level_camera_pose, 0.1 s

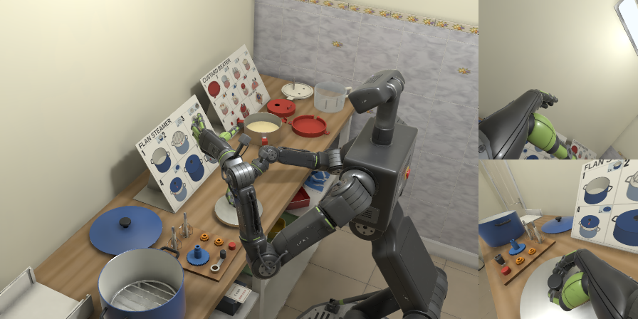R 12 1352 1617, -3 65 -76, -100 0 4, 26, tips 15 25 124, 24 67 125, 6 64 125, -10 40 58, -21 40 53. L -57 901 1449, 14 0 99, 96 24 -13, 96, tips 15 12 123, 21 -106 124, 4 -106 125, -13 -107 122, -28 -104 102. Base. Camera 1400, 1 58 81, 100 -1 0
R503838654497565424400500504026t500500500i500500500m500500500r500500500l500500500 L486725612514500599596524487096t500500500i500500500m500500500r500500500l500500500 B500500500

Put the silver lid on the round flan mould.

R506832663492565425401500510011t501508498i499495499m500497499r500501499l500500499
